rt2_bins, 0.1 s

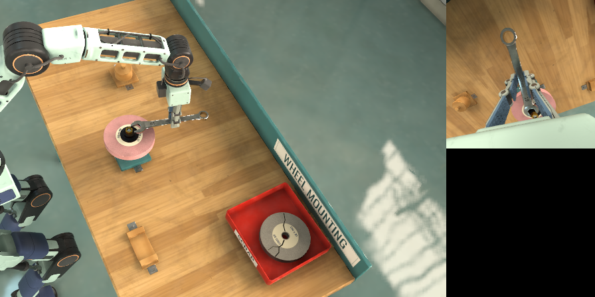R 572 -158 143, 1 0 -100, -28 -96 0, 18. Camera 108 -882 1324, 38 40 -83, 84 -53 13

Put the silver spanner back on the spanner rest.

0 124 123 136 128 128 136 254
